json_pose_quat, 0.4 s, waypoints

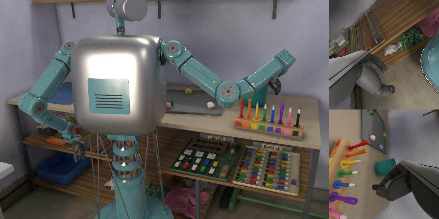R 206 -706 968, 31 -39 -87, 80 60 2, 3, tips 16 34 124, 16 59 125, 7 45 63. L 111 323 564, -26 0 -97, -97 0 26, 46, tips 15 -16 124, 21 -77 125, 4 -77 125. Base. Camera -1258 -467 1456, 91 19 -38, 19 -98 -4
{"right": {"position": [0.206, -0.706, 0.968], "rotation": [0.232, 0.436, 0.863, -0.107], "gripper": 0.003, "thumb": [0.016, 0.034, 0.124], "index": [0.016, 0.059, 0.125], "middle": [0.007, 0.045, 0.063]}, "left": {"position": [0.111, 0.323, 0.564], "rotation": [0.093, 0.700, -0.702, -0.092], "gripper": 0.046, "thumb": [0.015, -0.016, 0.124], "index": [0.021, -0.077, 0.125], "middle": [0.004, -0.077, 0.125]}, "base": [0.000, 0.000, 0.000]}

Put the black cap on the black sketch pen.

{"right": {"position": [0.152, -0.793, 0.966], "rotation": [0.216, 0.554, 0.792, -0.139], "gripper": 0.000, "thumb": [0.016, 0.043, 0.121], "index": [0.017, 0.050, 0.122]}, "left": {"index": [0.021, -0.078, 0.125]}}
